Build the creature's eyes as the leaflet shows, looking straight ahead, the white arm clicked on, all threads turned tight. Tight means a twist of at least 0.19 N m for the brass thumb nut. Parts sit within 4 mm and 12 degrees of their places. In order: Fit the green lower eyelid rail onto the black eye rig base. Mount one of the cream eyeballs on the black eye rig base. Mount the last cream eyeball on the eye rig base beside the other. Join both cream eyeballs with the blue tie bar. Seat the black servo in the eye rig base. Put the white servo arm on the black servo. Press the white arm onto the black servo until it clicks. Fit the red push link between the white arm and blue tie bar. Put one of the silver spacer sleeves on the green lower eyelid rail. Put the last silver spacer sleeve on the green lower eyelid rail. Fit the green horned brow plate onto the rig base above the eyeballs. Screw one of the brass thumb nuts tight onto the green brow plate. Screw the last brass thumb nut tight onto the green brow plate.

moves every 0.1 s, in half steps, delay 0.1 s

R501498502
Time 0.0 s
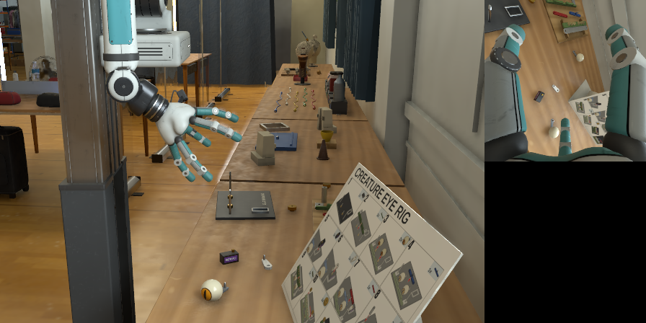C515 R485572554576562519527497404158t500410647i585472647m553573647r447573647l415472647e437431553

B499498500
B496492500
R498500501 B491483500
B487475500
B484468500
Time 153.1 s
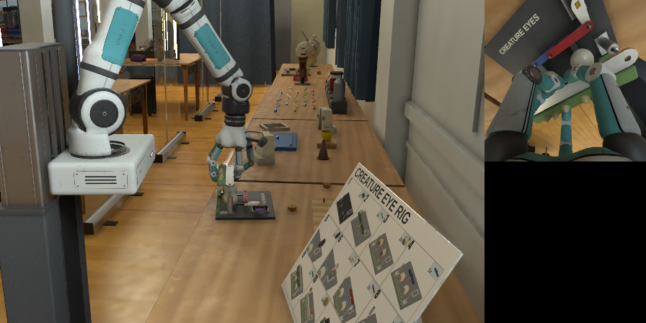C515 R493609627493600501400493497064t500486640i517487643m529544646r471544646l483487643e439469594

R499504498
R499510498
R499510498
R499508498
R499506498
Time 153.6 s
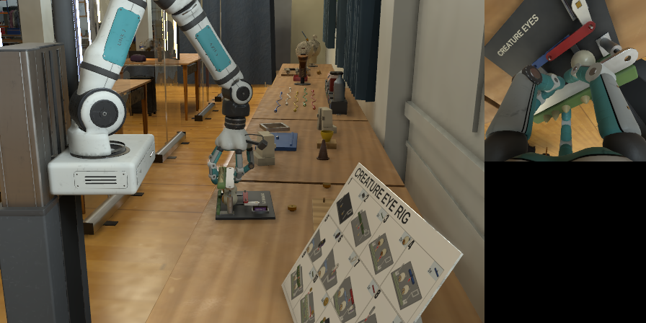C515 R493611627493600501400493498064t500486640i517487643m529544646r471544646l483487643e440470594

R499504498
R499504498r512479495
R499504498i493515494l507516494
Rt500501499
hold
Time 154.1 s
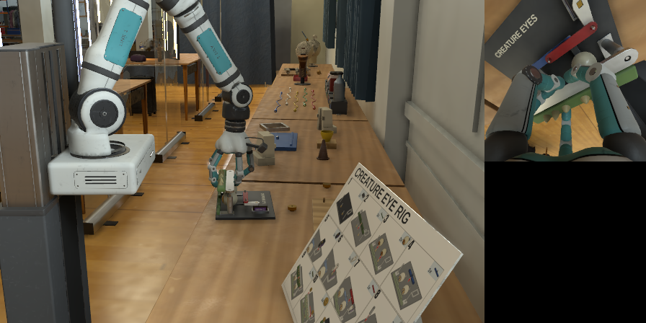C515 R493613628493600501400493498064t500486640i517487643m529544646r471544646l483487643e442471595

hold
R497502497
R499506498
R499510498
R499510498m488479495
R497508497
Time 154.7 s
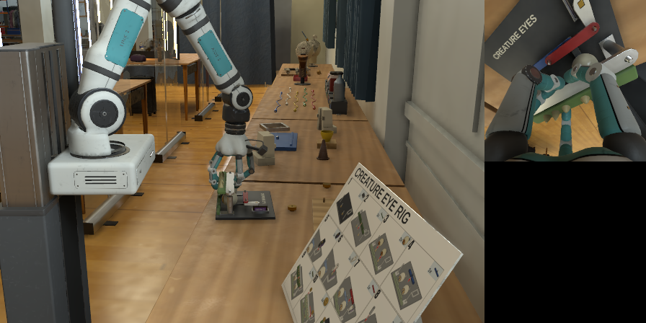C515 R493615628493600501400493498064t500485640i517487643m529544646r471544646l483487643e443471596

R499504498
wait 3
R497498497i495505497m494489498r506489498l505506497
Rt500500501i499500500m500500501r500500501l501500500
R499498498t500499500i501500500m500501500r500501500l499500500
hold
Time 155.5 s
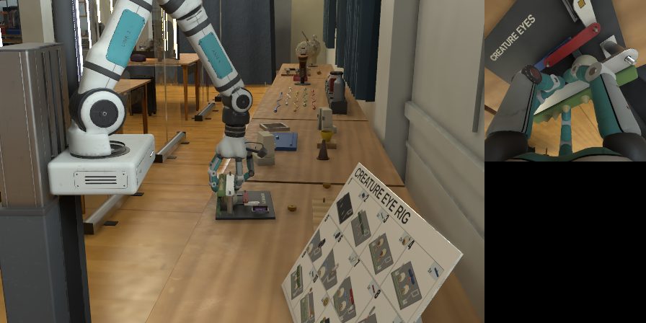C515 R493616627493600501400493498066t500485640i517486643m530545647r470545647l483486643e444472597

Rt500498500i502501500m500500499r500500499l499501500
Rt500498500m501500500r499500500l498501500
Rt500494501i506500501m503503500r497503500l494500501
Rt500483504i518498502m506506500r493506500l482498502
Rt500475506i529495503m509508500r491508500l471495503
Rt500475504i532497501m508508500r492508500l467495501
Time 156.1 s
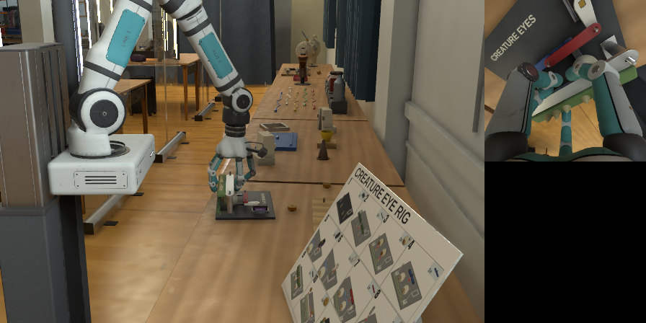C515 R493616628493600501400493498078t500477642i524485644m533549647r467549647l476485644e444472597

Rt500479502i520499501m507508500r493508500l479499501
Rt500484501i511499501m506508500r494508500l489500501
Rt500486501i507498501m507508500r494508500l493499501
Rt500491500m504505500
Rm502502500r498502500l497499500
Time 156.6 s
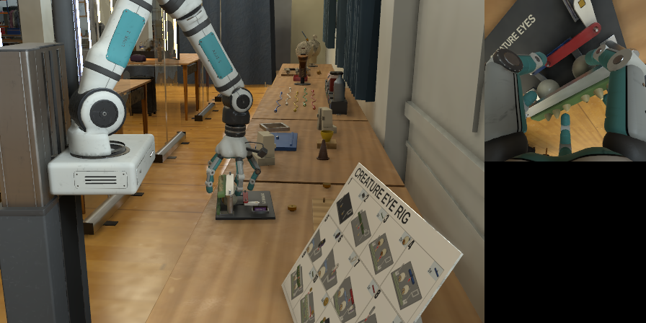C515 R493616628493600501400493498123t500444647i555482647m544562647r456562647l445482647e444472597

Rm500499500r500499500
Ri501500500m499498500r501498500
hold
Rm498498500r502498500
Rm498498500r502498500
Rm498498500r502497500
Rm498497500
Rr502497500
Rm498497500
Rr502497500
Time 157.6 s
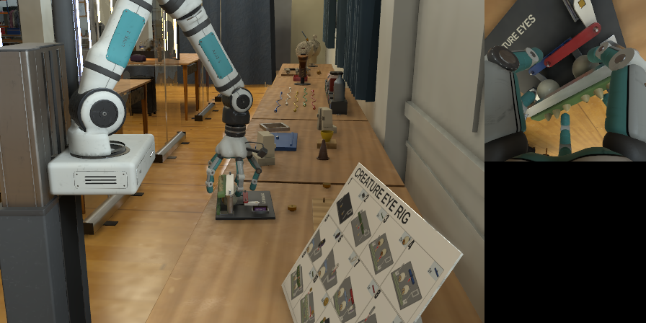C515 R493616628493600501400493498121t500439647i558481647m543559647r458558647l442481647e444472597

Rm498497500
Rr502497500
Rm498497500
Rr502497500
Rm498497500
Rr502497500
Rm498497500
Rr502497500
Rm498497500
Rr502497500
Rm498498500
hold
Rm499499500
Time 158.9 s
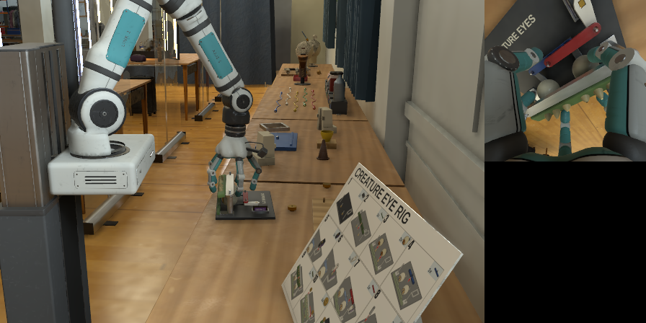C515 R493616628493600501400493498107t500439646i558481647m536550647r464550647l442481647e444472597

hold
R499490498
R500476497
R503464497500500497500
R507456496502500493500
R511462494505500491500t500503500i497501500m498497500r502497500l503501500
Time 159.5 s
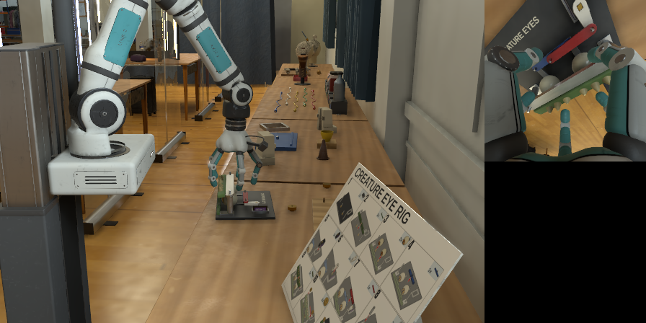C515 R494611627494600501400494498106t500439646i558481647m536550647r464550647l442481647e441470595

R512478493505500488500t500507500i493502500m496494500r504494500l506502500
R513492494506500485500t500510500i490503500m494492500r506492500l509503500
R513498494506502485500t500511500i489504500m494491500r507491500l511504500
R512498493506502485500t500511500i489504500m493491500r507491500l511504500
R512498493506500485500t500511500i489504500m493490500r507491500l511504500
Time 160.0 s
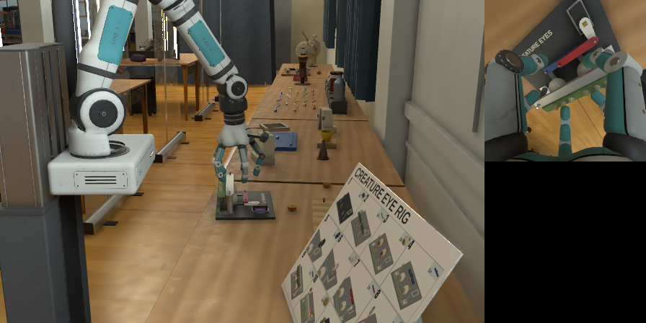C515 R498607626507600506400507498084t500451647i547485647m530541647r470541647l452484647e435468591

R515500493506500485500t500511500i489504500m493490500r507490500l511504500
R515500493506502485500t500511500i489504500m493490500r507490500l512504500
R516498492506502485500t500511500i489503500m493491500r507490500l512504500
R521498491506502485500t500502499i496501499m498497499r502497499l504501499
R529500488506502485500t500508497i489503496m493490496r507491496l511503496
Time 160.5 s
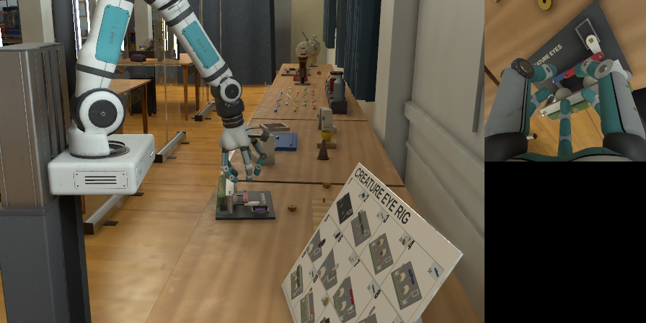C515 R503607625521597511402521500050t500468647i531490647m519527647r480527647l469490647e432467589

R537500485504502486500t500502500i498501500m499498500r501498500l503501500
R544498484502502490500t500501501i498501500m499498500r501498500l502501500
R548498483499502493500t500505499i491503497m495493497r505493497l509503497
R548500483t500501501i500500501m500500501r500500501l499500501
R551502483499502498500t500504499i496501499m497496499r503496499l505502499
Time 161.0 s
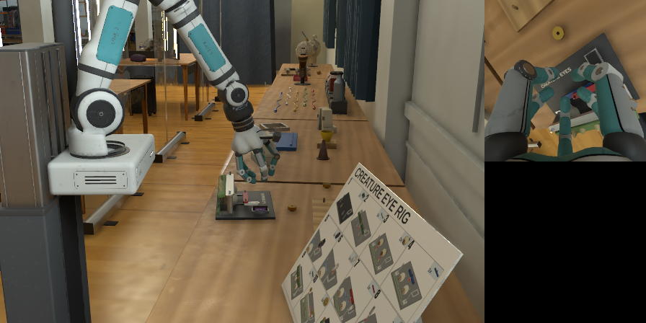C515 R515607621530594513405530502036t500473645i523493644m515520644r485520644l477493644e436468589

R551504483497504500500t500498501i505498502m503504502r498504502l495498502
R548506483
R544514487498502501500
R539526491497502503500r499501501
R530532496
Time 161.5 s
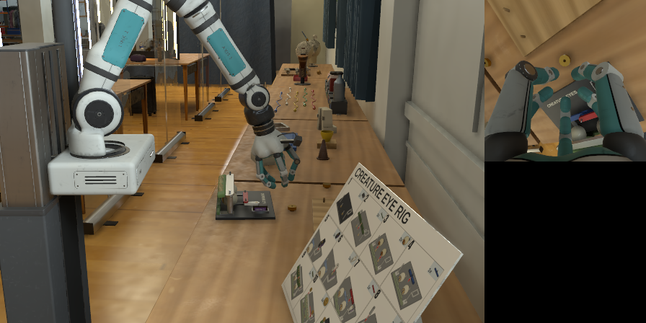C515 R529610618530595510405529504041t500471646i527491646m517523646r484523646l473491646e447472590

R517528499
R507518499
hold
hold
hold
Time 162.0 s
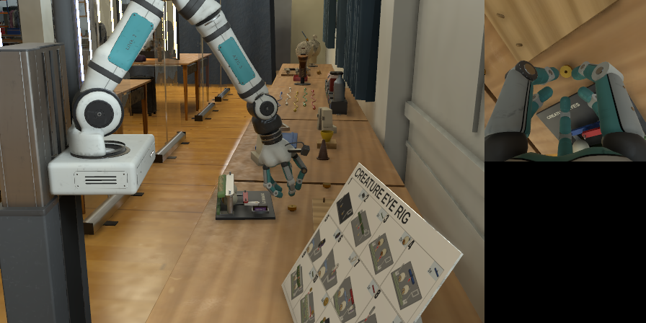C515 R533616618529595509404529504042t500471646i527491646m517523646r483523647l473491646e454476592

hold
R502504499498500504500
R504508499498500510500
R506512501497500513500
R508516501496500517500
R510520502494500521500
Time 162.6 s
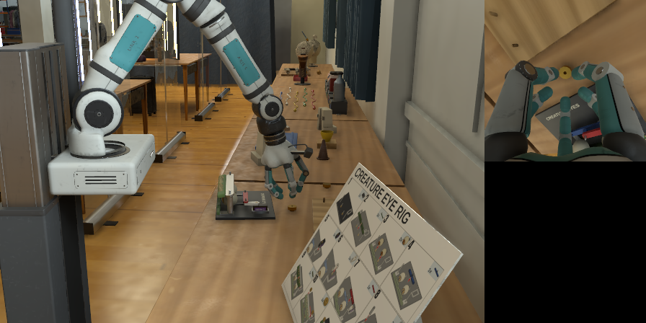C515 R533618618524597508403523504042t500471646i527491646m517524646r483523647l473491646e457478593

R510524502492500522500
R510522502494500521500
R508520501494502518500
R507522499496502514500
R503524500498500510500
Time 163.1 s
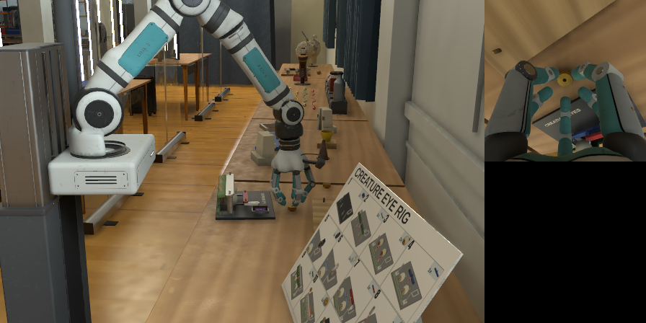C515 R536624619504600502400504503042t500471646i527491646m517524646r483523647l473491646e468486596

R502518499
R500510500
R499504498
hold
hold
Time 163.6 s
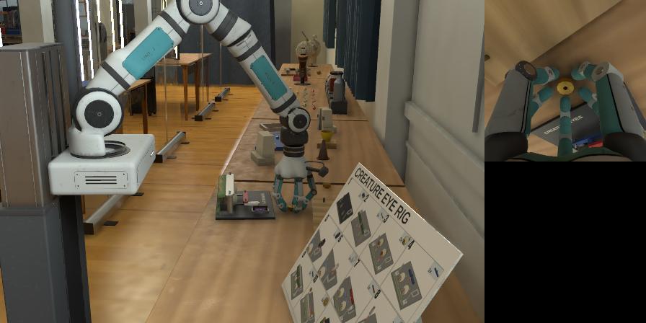C515 R537629619500600500400500503042t500471646i527491646m517524646r483523647l473491646e472490598

hold
Rt500503500i498501500m498498500r502497500l503501500
Rt500506500i494502500m496495500r504494500l506502500
Rt500509500i491503500m495493500r506492500l509503500
Rt500505500i491503500m494492500r503496500l506502500
Rt500504500i496501500m497496500r503495500l505502500
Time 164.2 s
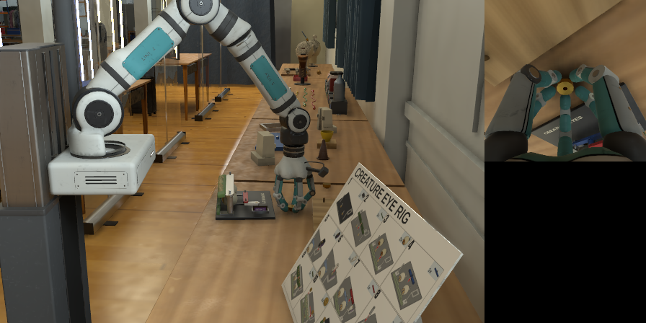C515 R537629619500600500400500503028t500478646i521493646m513519646r487518647l479493647e472490597

Rt500504500i496501500m497496500r502497500l504501500
Rt500503499i496501498m498497498r503495498l505502498
Rt500506496i490503494m494492494r507491493l510504494
Rt500511493i484505490m490487490r510486489l516506489
Rr510486490l516506490
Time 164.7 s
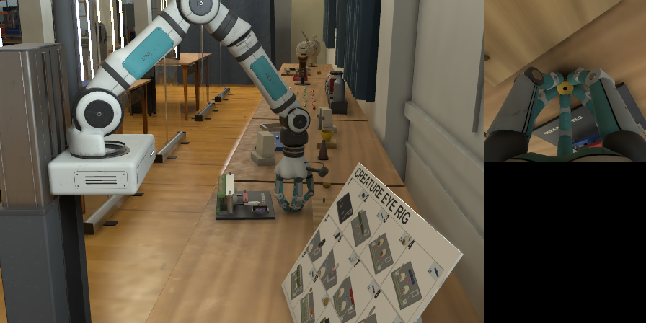C515 R537629619500600500400500503020t500482646i517494646m511514646r490514646l482494646e472490597

R499494498r509487491l515505491
R499490498
R496484498
R495476497502500496500
R495468497502500490500
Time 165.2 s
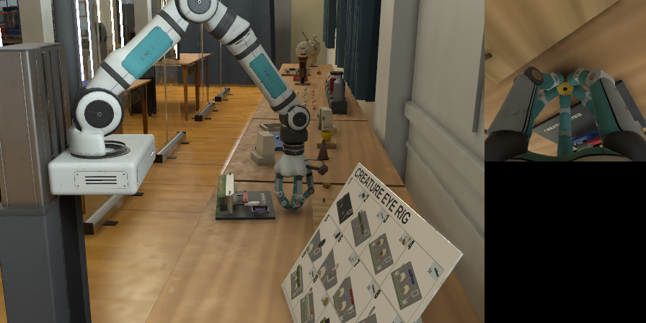C515 R536627619500600501400500503019t500482645i517495645m511514645r490514645l483494645e471489597

R493464495503500487500
R492468496504500486500
R492472496505500488500
R493478498504500489500
R495482497502500493500
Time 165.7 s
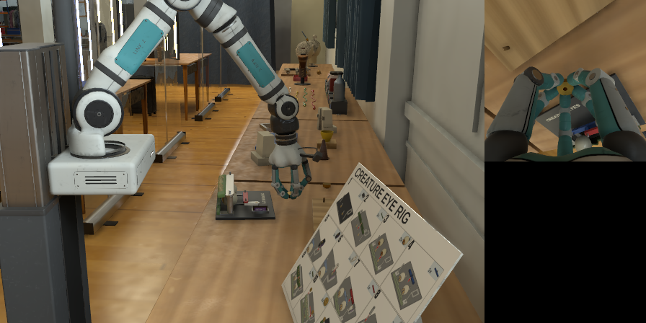C515 R535619618512599504401512504019t500482645i517495645m511514645r490514645l483494645e463482595

R496488498502500496500
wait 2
Ri484504491m490489492r509488492
hold
R493492495500500497500
R485482494502498493500
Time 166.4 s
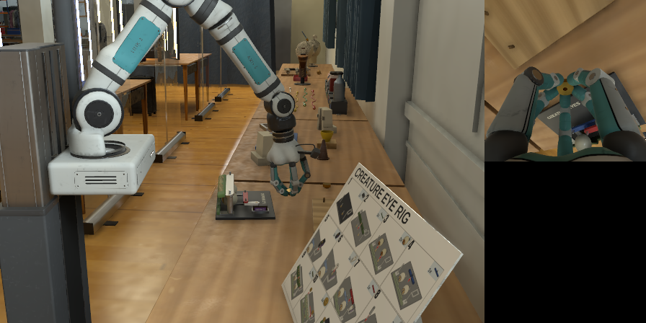C515 R535617618514599505401514504019t500482645i517494645m511514645r490514645l483494645e460480594

R471470490504498489500
R460458486504498486500
R443448482504496483500
R425444476506496482500m489490492l515504492
R412452472504496486500
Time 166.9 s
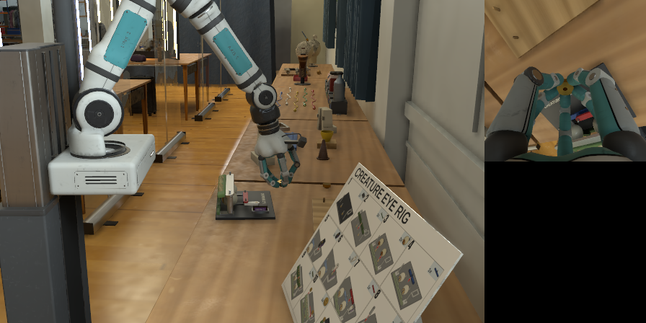C515 R526608616525596508403525502019t500482645i517494645m511514645r490514645l483494645e446471589

R403472468499494496500
R409490472495494509500
R423498476491494520500
R441498482489496527500
R456498485489498530500
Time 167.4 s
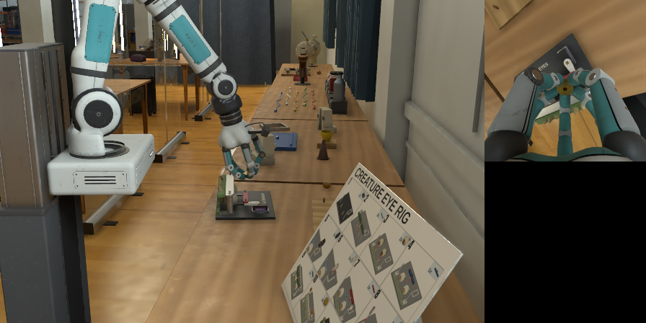C515 R502601608525597508403525497019t500482645i517495645m510514645r489514646l483494646e423465582

R466502487492498528500
R474510491494498524500i484503491m491489492r510489492l516505491
R482516494496498517500
R489520496498498510500
R495516497498500504500
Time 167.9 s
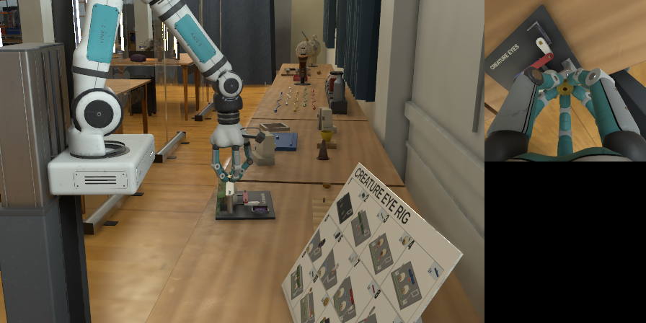C515 R493604606502600501400502494019t500482645i517494645m510514645r490514646l483494646e427465583

R497508497
hold
hold
R500504497
R500512497
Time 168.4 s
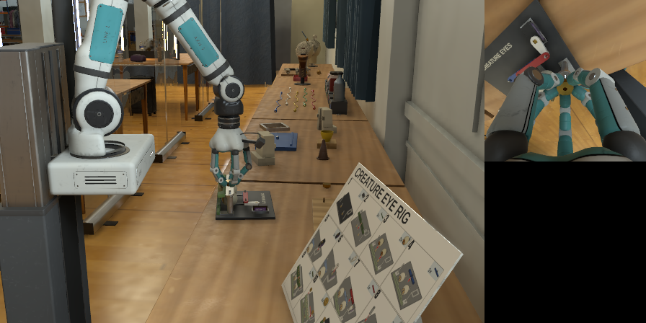C515 R492606605500600500400500494019t500482645i517494645m511514645r490514646l483494646e429466584

R499512498502500499500
R499508498
R499506498
R499506498
R497506497
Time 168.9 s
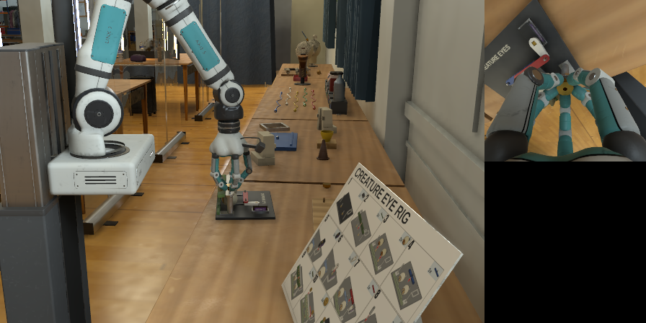C515 R492609605501600501400501494019t500482645i517494645m511514645r490514646l483494646e432466585

R497506497
R499506498
R499506498
hold
R500500497
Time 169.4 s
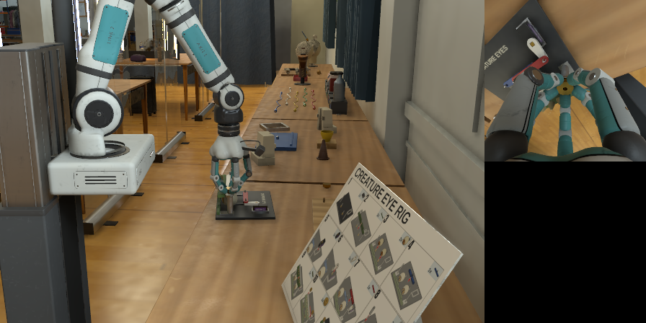C515 R492611605501600501400501494019t500482645i517494645m511514645r490514646l483494646e434467586

R499500498
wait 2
R499500498500544500500
R500500497498588501500
R500500497501602502500i484503490m489490492l515506490
R499500498500602500500
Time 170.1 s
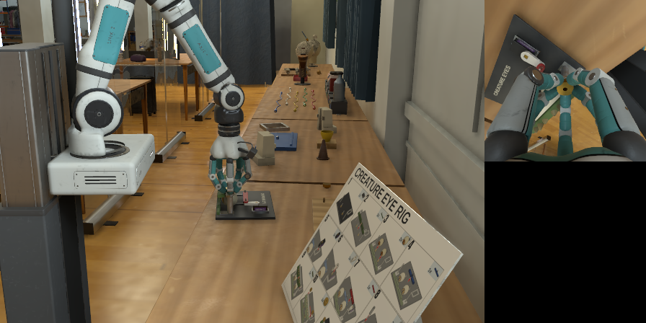C515 R492611605500600500406500535019t500482645i517494645m511514645r490514646l483494646e434467586

R499500498500604500500
R499500498500604500500i484503491r508488492l516504491
R500500497500604500500
R499500498500604500500
R499500498500604500500
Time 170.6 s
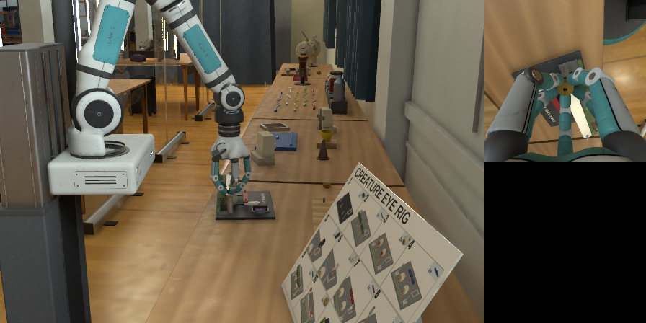C515 R492611605500600500478500598019t500482645i517494645m511514645r490514646l483494645e435467586

R500500497502602499500
R500500497502602499500
R499500498500604500500
R499500498501604502500
R500500497501604502500
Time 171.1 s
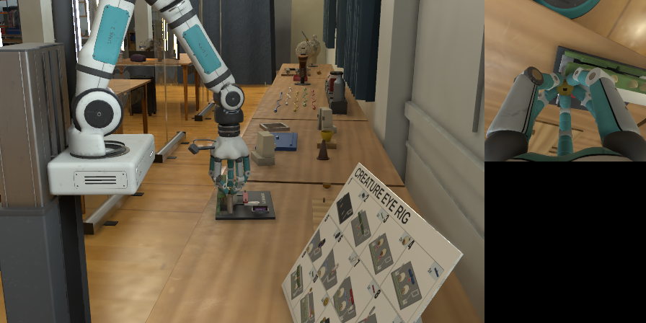C515 R492611605500600500569500572019t500482645i517494645m511514645r490514646l483494645e434467586

R499500498500604500500
R499500498500604500500
R497500497502604499500i484504491m488491492
R499500498502602499500
R499500498500602500500
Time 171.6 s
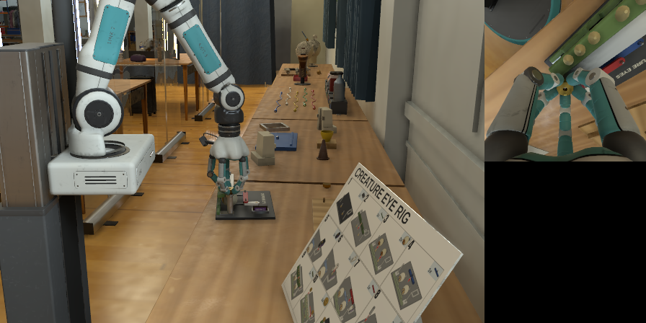C515 R492612605501600500598499482019t500482645i517494645m510514645r490514646l483494645e434467586

R499500498500604500500
R499500498500604500500
R499500498500604500500
R499500498502604499500
R497500497502602499500
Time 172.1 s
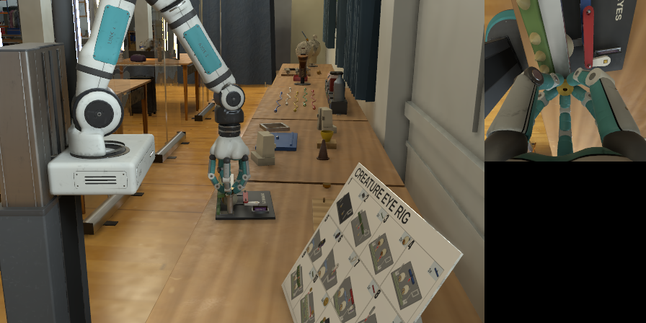C515 R492612605500600499539499408019t500483645i517494645m510515645r490514646l483494645e435467586

R497500497502602499500
R499500498500604500500
R499500498501604502500
R499500498500604500500
R499500498500602500500
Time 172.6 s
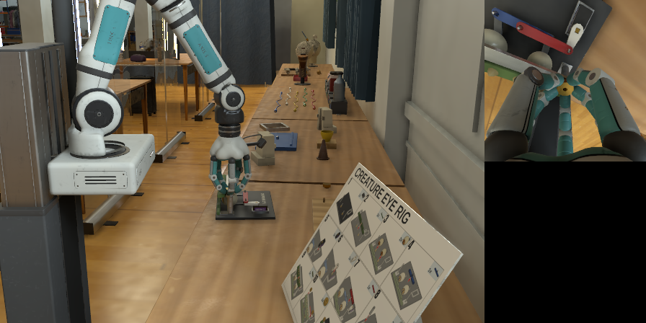C515 R492612605500600500445500417019t500483645i517494645m510515645r490514646l483494645e435467586

R499500498502576499500
R499500498502534499500i485503492m490490493l515505492
R499498498500506500500t500504498i493502497m495495497r504494497l507502497
R499496498500496500500t500499500i499500500m499500500r500500501l501500500
R499496498500468500500i501500500m500501500r500501500l499500500
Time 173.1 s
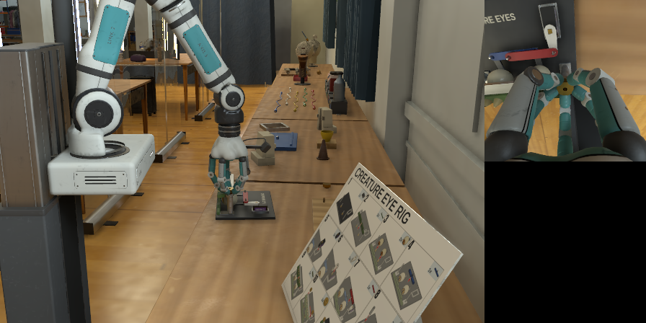C515 R492611605500600500415500448020t500482645i517494646m511515646r489514646l482494646e435467586

R499496498500428500500r500501499
R499498498500404500500t500500499i500499499m500501499r500501499l499500499
R500498497500398500500t500499499i500499499m501501499r500501499l499500499
R499498498500396500500t500497500i502498499m502502500r499502500l498499500
R499498498502396499500i502499500r499502500
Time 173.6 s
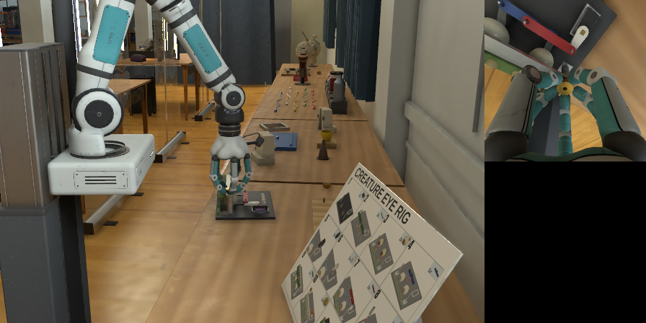C515 R492611605500600500473500404024t500480645i519494645m511517645r488516646l481493645e434467586

R497498497502398499500t500499500r499501500
R499500496500398500500t500499501i502500501m501501501r499502501l498500501
R500500497500396500500t500498501m502502501r499502501l498500501
R499498498500396500500i502499501l497500501
R499498498500396500500t500498501i502499501r499502500
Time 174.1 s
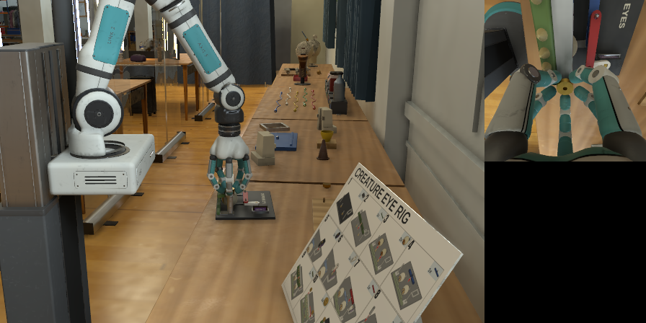C515 R492611605500600500566500425030t500477646i522493646m513519646r486519647l478493646e434467586

R499498498500396500500
R499498498500398500500
R499500498500398500500
R499500498500396500500
R499498498500396500500
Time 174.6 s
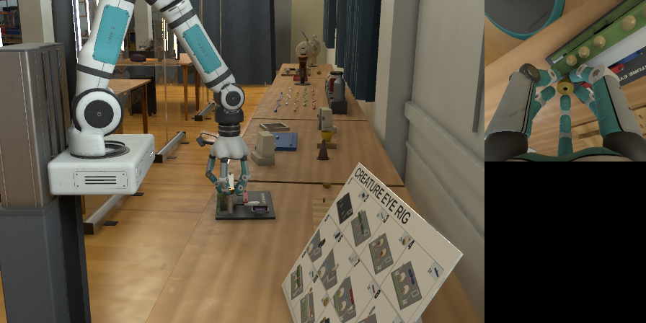C515 R492611605500600500599500514033t500475647i523492646m514520647r486520646l477493647e434467586

R499498498500398500500
R499498498500398500500
R500498497500396500500
R500498497500396500500
R497500497500396500500
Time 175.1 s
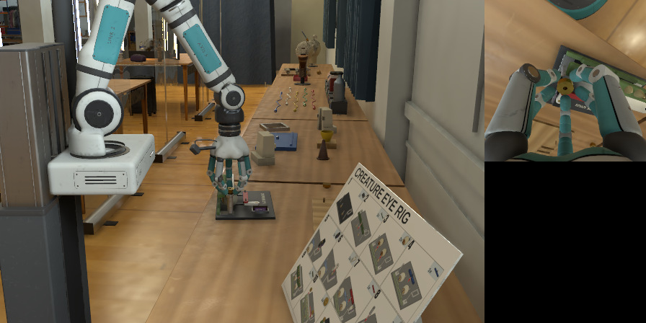C515 R492611605500600500543500590033t500475647i523492646m514520647r486520646l477493647e434467586

R497500497500396500500
R499498498500398500500
R499498498500398500500
R499498498502396499500
R499500498502396499500
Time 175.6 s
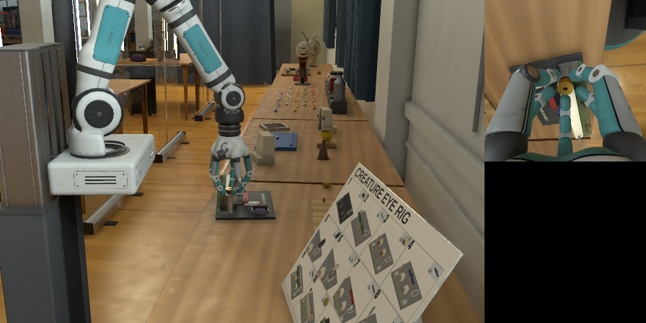C515 R492611605500600500448500586033t500475647i523492646m514520647r486520646l476493647e434467586

R499500498500396500500
R497498497500396500500t500503500i498501500m499498500r501498500l503500500
R499498496500398500500t500505500i496502500m497496500r503496500l505501500
R500498497499410498500t500505500i495502500
R499498498500448500500t500504500i495501500m497496500r503496500l504502500
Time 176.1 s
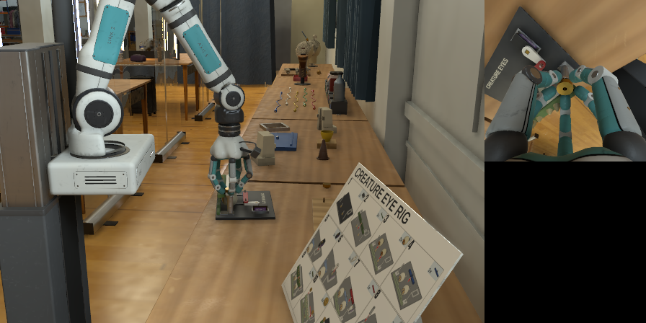C515 R492611605500600500400500505027t500479647i521493647m513518647r487518647l479493647e434467586

Rt500503498i496501498m498497498r502497498l504501498
Rt500507496i491503495m494492495r505492495l510503495
Rt500510495i486505492m492488492r509488492l515505492
R499498498502514499500t500511495i485505492m491488492r509488492l515505492
R499498498502554499500
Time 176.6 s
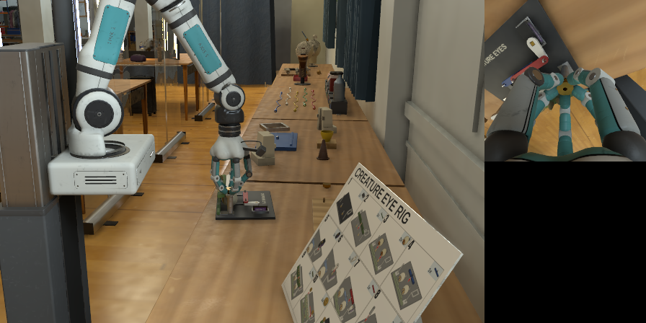C515 R492611605500600500400500492020t500482646i518494646m510514645r489515645l483495646e435467586

R499498498500588500500i485505492l515503492
R499498498500602500500t500511494i484506491m490488491r509487492l516503491
R499498498500604500500
R499498498500604500500
R499498498500604500500
